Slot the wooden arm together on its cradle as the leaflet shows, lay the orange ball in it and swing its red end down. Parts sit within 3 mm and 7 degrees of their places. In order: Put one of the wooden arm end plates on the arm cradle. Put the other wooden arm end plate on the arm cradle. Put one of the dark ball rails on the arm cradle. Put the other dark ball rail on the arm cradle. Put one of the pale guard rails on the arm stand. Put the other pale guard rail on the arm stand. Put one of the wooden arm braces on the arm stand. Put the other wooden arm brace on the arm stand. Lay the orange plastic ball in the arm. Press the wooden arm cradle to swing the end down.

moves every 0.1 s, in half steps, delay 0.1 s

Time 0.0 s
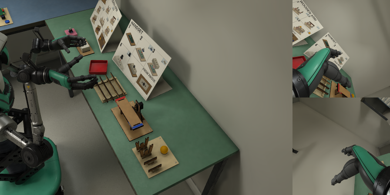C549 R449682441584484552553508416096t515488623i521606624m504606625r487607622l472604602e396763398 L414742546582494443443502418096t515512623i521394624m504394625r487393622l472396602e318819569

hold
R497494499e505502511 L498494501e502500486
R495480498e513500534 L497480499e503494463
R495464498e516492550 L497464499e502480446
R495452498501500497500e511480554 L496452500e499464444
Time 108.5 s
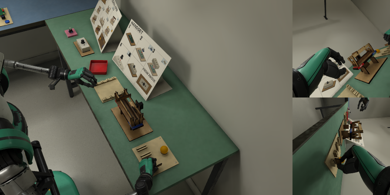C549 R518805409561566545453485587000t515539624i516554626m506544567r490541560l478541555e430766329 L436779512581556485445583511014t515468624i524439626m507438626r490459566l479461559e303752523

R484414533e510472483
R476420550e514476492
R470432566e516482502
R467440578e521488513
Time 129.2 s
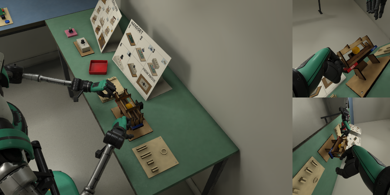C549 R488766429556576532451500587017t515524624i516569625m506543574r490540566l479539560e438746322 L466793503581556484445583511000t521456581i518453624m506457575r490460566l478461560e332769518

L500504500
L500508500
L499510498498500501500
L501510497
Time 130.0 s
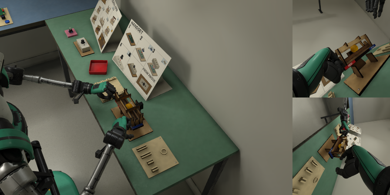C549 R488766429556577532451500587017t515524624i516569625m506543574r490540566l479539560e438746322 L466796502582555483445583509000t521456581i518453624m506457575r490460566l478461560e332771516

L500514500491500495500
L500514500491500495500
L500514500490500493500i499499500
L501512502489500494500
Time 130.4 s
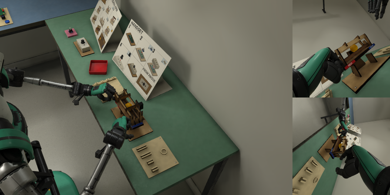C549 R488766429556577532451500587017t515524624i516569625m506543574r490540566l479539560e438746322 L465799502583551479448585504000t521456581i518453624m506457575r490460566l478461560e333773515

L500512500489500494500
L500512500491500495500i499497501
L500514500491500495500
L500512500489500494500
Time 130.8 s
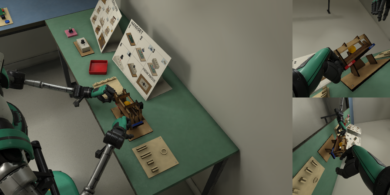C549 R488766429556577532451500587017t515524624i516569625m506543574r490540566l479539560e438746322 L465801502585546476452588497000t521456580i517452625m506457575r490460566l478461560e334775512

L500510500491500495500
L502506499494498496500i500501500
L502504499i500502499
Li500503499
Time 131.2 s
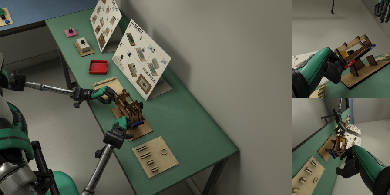C549 R488766429556577532451500587017t515524624i516569625m506543574r490540566l479539560e438746322 L466802502587542473455589492000t521456580i517449625m506457575r490460566l478461560e335776510

Li500502499
Li500504499
hold
Rt500494500i499506500 L498502501i501505499
Rt500488500i499512500 L494498501
Rt500485500i499515500 L484492503i501505498
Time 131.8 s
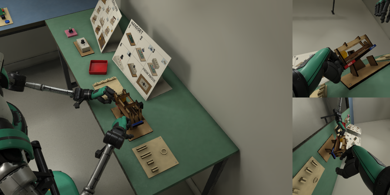C549 R488766429556577532451500587019t515523624i515571625m506543574r490540566l479539560e438746322 L465802502587542474455589492000t521456580i517450625m506457575r490460566l478461560e335777510

L468484508503500503500
Ri500505500 L454472514506500504500i500503499
L441460520510500507500i500499501
L434452523516500511500i500498501
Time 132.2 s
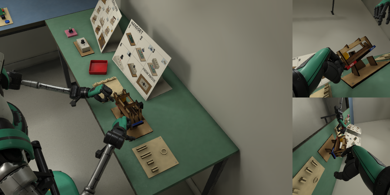C549 R488766429556577532451500587040t515509624i514585626m506543574r490540566l479539560e438746322 L460799504586544475453588494000t521456580i518454624m506457575r490460566l478461560e328774513

L429448523518498512500
L431448522516498512500
L433450521516500512500
L445458518515500509500
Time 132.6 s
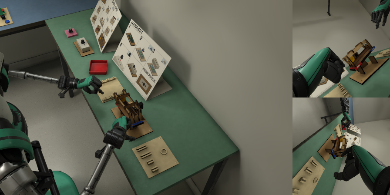C549 R488766429556577532451500587041t515508624i515585626m506543574r490540566l479539560e438746322 L445790509583553482446584502000t521456580i518453624m506457575r490460566l478461560e312764519

L459470512510500507500
L478484505506500504500
L493492503
hold
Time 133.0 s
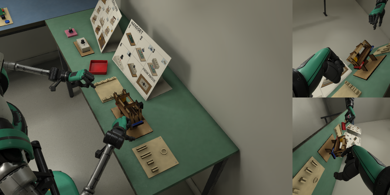C549 R488766429556577532451500587041t515508624i515585626m506543574r490540566l479539560e438746322 L436783512580559486442581509000t521456580i518452624m506457575r490460566l478461560e303753522

hold
hold
hold
hold
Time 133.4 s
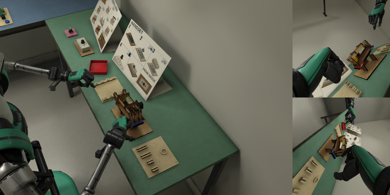C549 R488766429556577532451500587041t515508624i515585626m506543574r490540566l479539560e438746322 L436783512580559487442581509000t521456580i518452624m506457575r490460566l478461560e303753522

hold
hold
hold
hold
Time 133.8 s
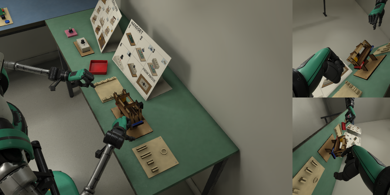C549 R488766429556577532451500587041t515508624i515585626m506543574r490540566l479539560e438746322 L436783512580559487442581509000t521456580i518452624m506457575r490460566l478461560e303753522

hold
hold
hold
hold
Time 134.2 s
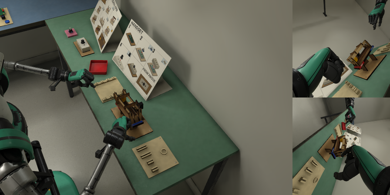C549 R488766429556577532451500587041t515508624i515585626m506543574r490540566l479539560e438746322 L436783512580559487442581509000t521456580i518452624m506457575r490460566l478461560e303753522

done
